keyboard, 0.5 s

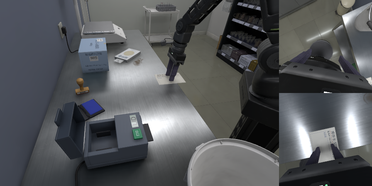R 173 454 755, -14 99 -3, -20 0 98, 45. L 532 195 232, 0 100 0, -91 0 41, 110. Camera 468, 1 60 80, 100 -1 0

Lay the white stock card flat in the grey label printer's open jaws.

R> d12 r12 w3 z40
